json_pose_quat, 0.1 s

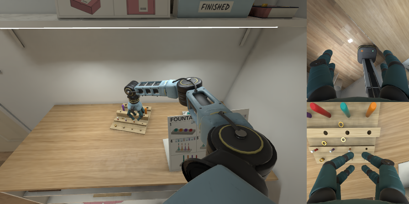R 551 -354 100, 0 0 -100, -83 -55 1, 17, tips 19 -16 131, 19 16 131, -19 17 131, -19 -16 131. L 509 214 387, 0 0 -100, 0 -100 0, 112, tips 19 66 131, 19 -66 131, -19 -66 131, -19 66 131. Base. Head -46 41. Camera 113 -61 681, 52 -54 -66, -72 -70 0
{"right": {"position": [0.551, -0.354, 0.100], "rotation": [0.002, 0.880, -0.474, -0.002], "gripper": 0.017, "thumb": [0.019, -0.016, 0.131], "index": [0.019, 0.016, 0.131], "middle": [-0.019, 0.017, 0.131], "ring": [-0.019, -0.016, 0.131]}, "left": {"position": [0.509, 0.214, 0.387], "rotation": [0.001, -1.000, 0.000, 0.001], "gripper": 0.112, "thumb": [0.019, 0.066, 0.131], "index": [0.019, -0.066, 0.131], "middle": [-0.019, -0.066, 0.131], "ring": [-0.019, 0.066, 0.131]}, "base": [0.000, 0.000, 0.000], "head": [-0.799, 0.721]}

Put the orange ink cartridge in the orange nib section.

{"right": {"position": [0.569, -0.330, 0.073], "rotation": [0.000, 0.881, -0.474, 0.002], "gripper": 0.016, "thumb": [0.018, -0.016, 0.131], "middle": [-0.019, 0.016, 0.131]}, "left": {"position": [0.509, 0.214, 0.386], "rotation": [0.000, -1.000, 0.000, 0.001]}, "head": [-0.797, 0.721]}
